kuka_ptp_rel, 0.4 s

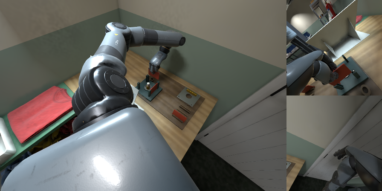R joints 105 45 -60 74 -105 92 -130, 602 2 560, 0 0 -100, 100 0 0, 96, tips 17 -13 122, 29 106 123, 6 107 125, -18 107 121. L joints 48 76 -62 73 105 -109 -156, 445 519 172, -2 1 -100, 95 30 -1, 0, tips 17 -40 123, 24 -55 124, 6 -54 124, -13 -42 57. Torso joints 754. Base. Head 59 55. Camera 87 63 698, 30 49 -82, 86 -51 0

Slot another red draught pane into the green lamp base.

R: PTP_REL {A1 0.03, A2 -0.07, A3 -0.02, A4 -0.07, A5 -0.02, A6 0.00, A7 -0.01}
L: PTP_REL {A1 -0.18, A2 -0.48, A3 -0.13, A4 -0.83, A5 -0.37, A6 0.23, A7 -0.56}
